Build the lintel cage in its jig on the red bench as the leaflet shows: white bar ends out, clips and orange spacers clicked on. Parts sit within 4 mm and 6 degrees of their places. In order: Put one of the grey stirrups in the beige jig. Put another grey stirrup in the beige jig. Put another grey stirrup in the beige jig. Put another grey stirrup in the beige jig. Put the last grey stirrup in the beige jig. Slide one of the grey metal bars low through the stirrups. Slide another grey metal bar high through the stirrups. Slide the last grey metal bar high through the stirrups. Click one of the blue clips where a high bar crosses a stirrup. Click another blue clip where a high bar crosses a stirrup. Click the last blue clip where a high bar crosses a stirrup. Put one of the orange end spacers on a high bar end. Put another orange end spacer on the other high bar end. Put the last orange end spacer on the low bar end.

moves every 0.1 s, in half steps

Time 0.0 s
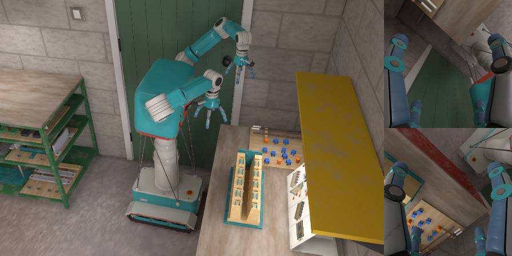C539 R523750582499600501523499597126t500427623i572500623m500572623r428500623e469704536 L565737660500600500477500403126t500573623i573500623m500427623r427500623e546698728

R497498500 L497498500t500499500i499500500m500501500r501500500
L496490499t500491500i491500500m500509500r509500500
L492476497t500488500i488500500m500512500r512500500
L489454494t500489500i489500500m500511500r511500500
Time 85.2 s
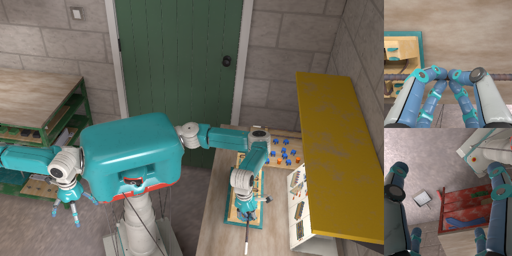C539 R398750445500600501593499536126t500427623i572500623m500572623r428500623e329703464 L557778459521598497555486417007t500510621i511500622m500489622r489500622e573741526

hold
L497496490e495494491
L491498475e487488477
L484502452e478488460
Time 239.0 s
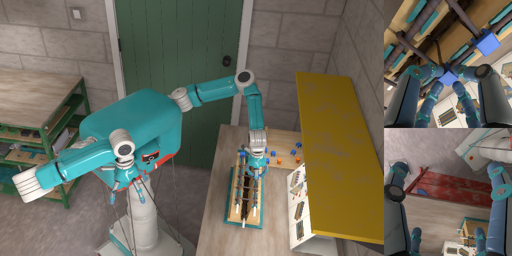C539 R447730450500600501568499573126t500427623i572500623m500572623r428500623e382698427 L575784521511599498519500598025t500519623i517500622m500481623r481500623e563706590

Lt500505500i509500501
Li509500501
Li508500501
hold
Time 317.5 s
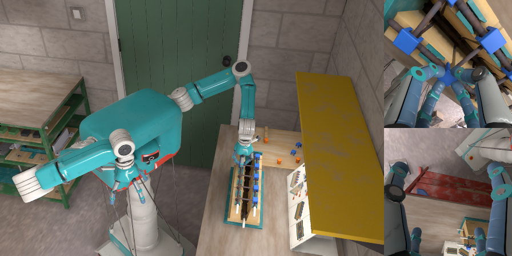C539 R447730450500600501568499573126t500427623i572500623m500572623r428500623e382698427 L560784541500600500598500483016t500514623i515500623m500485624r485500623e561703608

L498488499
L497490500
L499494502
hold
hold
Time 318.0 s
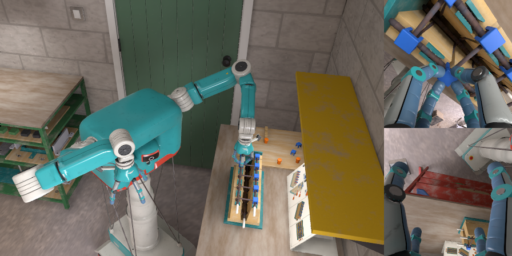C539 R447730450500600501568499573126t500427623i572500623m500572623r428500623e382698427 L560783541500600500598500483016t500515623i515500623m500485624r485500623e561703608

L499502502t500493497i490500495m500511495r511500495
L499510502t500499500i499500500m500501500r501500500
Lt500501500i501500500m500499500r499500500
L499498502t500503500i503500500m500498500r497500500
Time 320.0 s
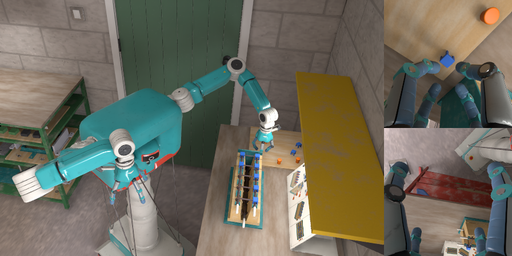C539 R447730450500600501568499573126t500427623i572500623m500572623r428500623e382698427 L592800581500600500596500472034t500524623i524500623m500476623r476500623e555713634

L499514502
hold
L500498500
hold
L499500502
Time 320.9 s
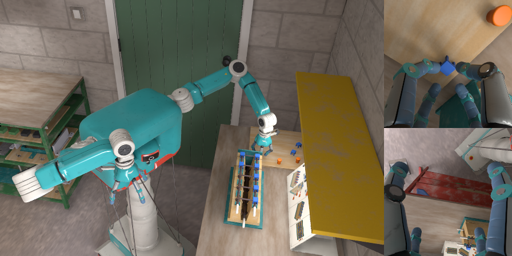C539 R447730450500600501568499573126t500427623i572500623m500572623r428500623e382698427 L592807581500600500596500473034t500524623i524500623m500476623r476500623e557715632

L498536503
L498526503500498500500
L499512502
hold
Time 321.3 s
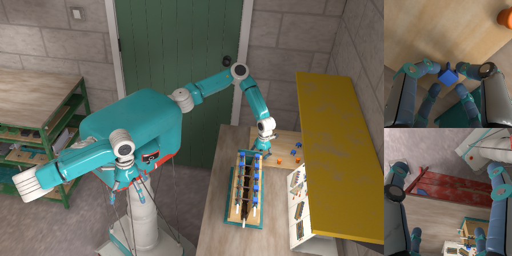C539 R447730450500600501568499573126t500427623i572500623m500572623r428500623e382698427 L592813581500600500597500474034t500524623i524500623m500476623r476500623e559717630

L500498500
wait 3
Lt500495500i496500500m500505500r504500500
hold
Lt500495500i495500500m500506500r504500500
Lt500495500i495500500m500506500r504500500
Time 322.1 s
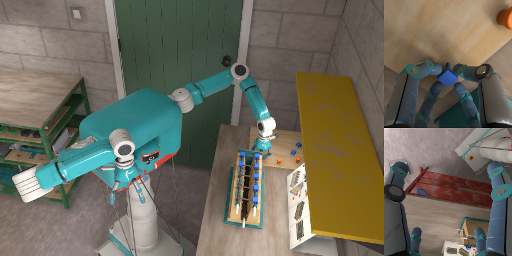C539 R447730450500600501568499573126t500427623i572500623m500572623r428500623e382698427 L592813581500600500597500474025t500519623i520500623m500481623r479500623e559717629

Lt500495500i495500500m500506500r504500500
Lt500495500i495500500m500506500r504500500
Lt500500499i495500500m500501499r505500500
Lt500500499i500500499r505500500
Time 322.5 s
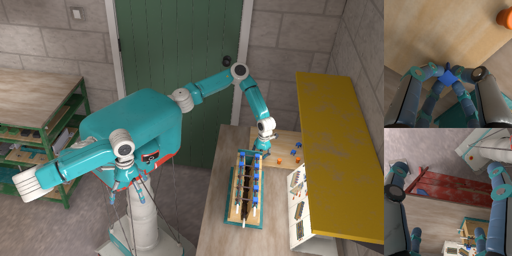C539 R447730450500600501568499573126t500427623i572500623m500572623r428500623e382698427 L592813581500600500597500474019t500516624i516500624m500483625r483500623e559717629

Lt500496498i496500498m500507497r503500499
Lt500490496i488500494m500515494r509500495
Lt500487495i484500493m500518492r513500493
Li485500493r513500493
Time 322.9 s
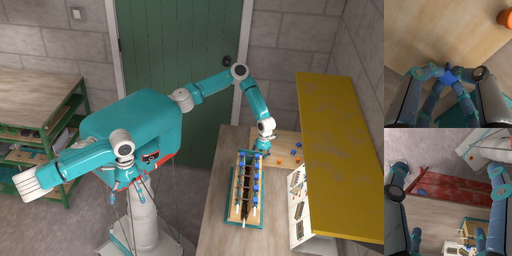C539 R447730450500600501568499573126t500427623i572500623m500572623r428500623e382698427 L592813581500600500597500474017t500515623i515500623m500485624r485500623e559717629

L497496500t500489495
L497492500
L500486500
L500480500
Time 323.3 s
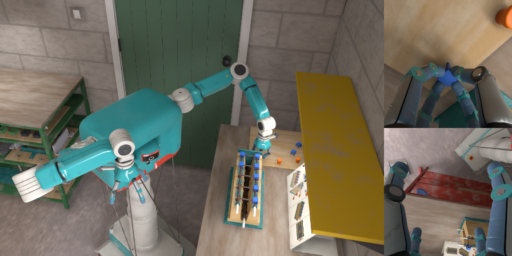C539 R447730450500600501568499573126t500427623i572500623m500572623r428500623e382698427 L592811581500600500597500474017t500515624i515500623m500485624r485500623e558716630

L496460502498500499500
L490432500494500495500
L480412497490498490500
L466402491487496485500
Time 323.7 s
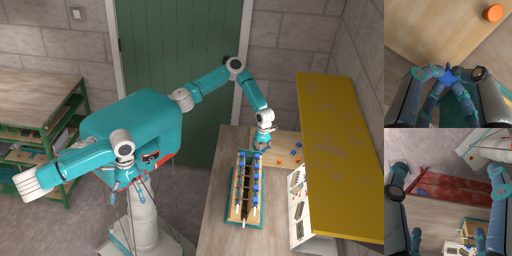C539 R447730450500600501568499573126t500427623i572500623m500572623r428500623e382698427 L590798580504600496597495475017t500515624i515500623m500485624r485500623e553714638

L461404475490496487500t500488494i485500492m500518491r513500493
L461412452t500487493i483500491m500519490r515500492
L464422432504498498500t500486492i481500489m500521488r517500490
L466430420509496502500t500487493i483500491m501519490r515500492e531466438
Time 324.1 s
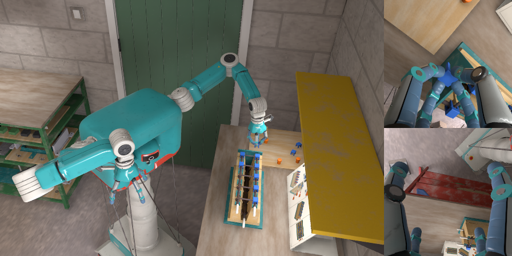C539 R447730450500600501568499573126t500427623i572500623m500572623r428500623e382698427 L582779570511599493597488477016t500514623i515500623m500485624r485500622e550711640

L464436416512496504500t500489495i486500493m501517492r512500494e534458420
L463438413512498504500e531458410
L462448412511498506500m501517492e525460406
L457462409508496506500m501517492
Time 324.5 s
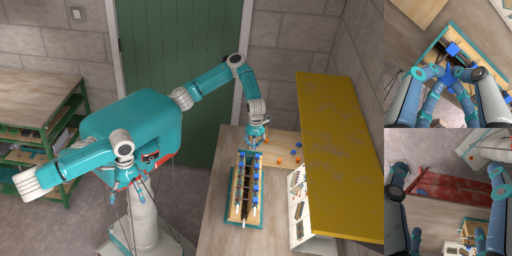C539 R447730450500600501568499573126t500427623i572500623m500572623r428500623e382698427 L573766551508600502597493478017t500515624i515500623m500485624r485500623e556701621

L453486408505496506500
L450510408499498507500
L452532418497498508500
L457546434495498506500
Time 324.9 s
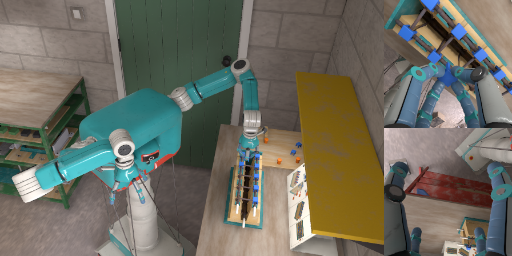C539 R447730450500600501568499573126t500427623i572500623m500572623r428500623e382698427 L563768532502600503598498481017t500515624i515500623m500485624r485500623e560699601

L467546454495498504500
L479532471495498504500m501517492e503506470
L488516486496500502500m501517492
L495504496m501517491
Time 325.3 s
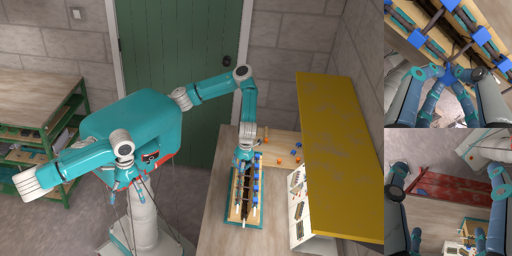C539 R447730450500600501568499573126t500427623i572500623m500572623r428500623e382698427 L558776524500600501598500482017t500515624i515500623m500485624r485500623e561701593

Lm501517491
hold
hold
L499506502
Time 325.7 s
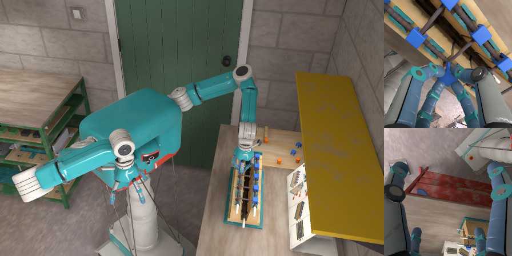C539 R447730450500600501568499573126t500427623i572500623m500572623r428500623e382698427 L558776524500600500598500482017t500515624i515500623m500485624r485500623e561701593

L499516502500498500500
L498526503
L500530503
L500526503500498500500m501516492
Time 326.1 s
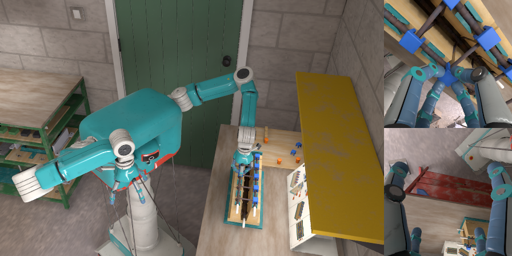C539 R447730450500600501568499573126t500427623i572500623m500572623r428500623e382698427 L558782524500600500598500483017t500515624i515500623m500485624r485500623e562703592

L500518503m501516492
L499508502m501517492
Lt500491496i489500495m501513494r509500496
Lt500497499i496500499m500504499r503500499
Lt500501500i501500500m500499500r499500500
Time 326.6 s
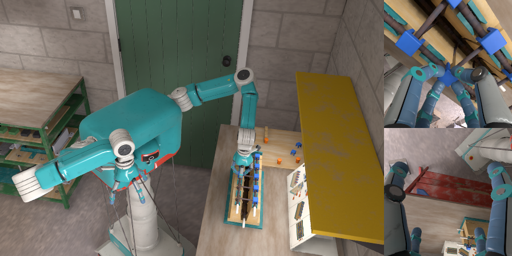C539 R447730450500600501568499573126t500427623i572500623m500572623r428500623e382698427 L558784524500600500599500483018t500515624i516500624m500484625r484500623e562704591

Lt500502500i502500500m500498500r498500500
Lt500503499i503500499m500497499r497500499
Lt500504499i504500499m500496499r496500499
Lt500506500i506500500m500494499r494500500
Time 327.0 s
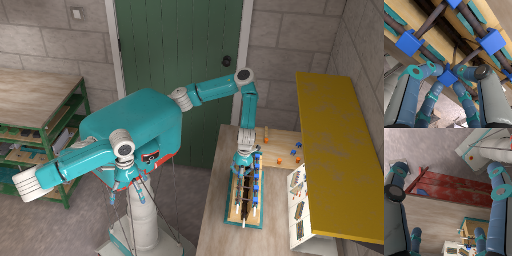C539 R447730450500600501568499573126t500427623i572500623m500572623r428500623e382698427 L558784524500600500599500483025t500519623i519500623m500480624r481500622e562704591

L499498502t500504500i504500500m500496499r497500501
Lr498500501
hold
L499496502
L499488502498500499500
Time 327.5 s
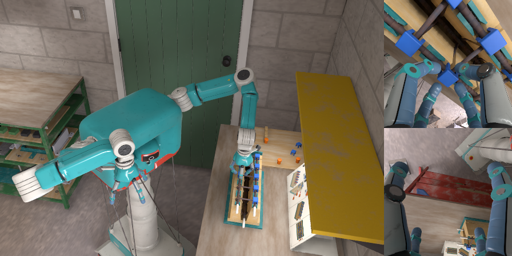C539 R447730450500600501568499573126t500427623i572500623m500572623r428500623e382698427 L558784524500600500599500483031t500522623i522500623m500477623r478500623e562704592

L499478502t500496500i496500500m500504500r504500500
L499482502498500499500t500495500i490500500m500510500r510500500
Lt500495500i493500500m500510500r505500500
Lt500495500i495500500m500505500r506500500
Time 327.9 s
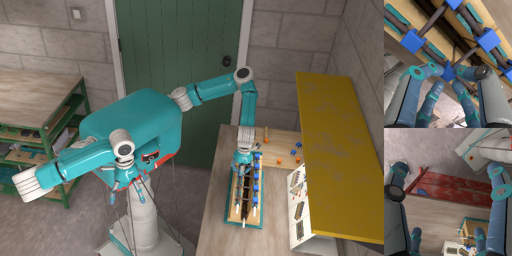C539 R447730450500600501568499573126t500427623i572500623m500572623r428500623e382698427 L558782524501600499599499483020t500518623i516500623m500484623r484500623e562703593

Lt500495500i496500500m500504500r504500500
Lt500498499i496500498m500504498r504500498
Lt500494497i489500495m500511495r510500495
Lt500498499i497500498m500503498r504500498
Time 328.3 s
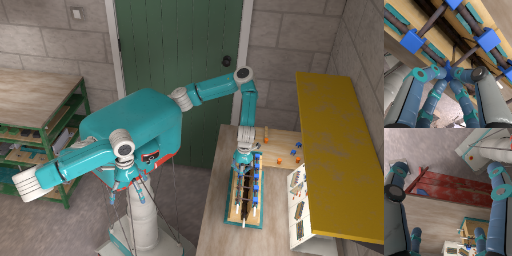C539 R447730450500600501568499573126t500427623i572500623m500572623r428500623e382698427 L558782524500600499599499483009t500513622i510500621m500490622r489500622e562703593

Lt500494498i493500497m500507497r508500497
Lt500492496i489500494m500511494r512500494
Lt500501502i502500503m500498503r498500503
L499506502t500502501i502500501m500498501r498500501
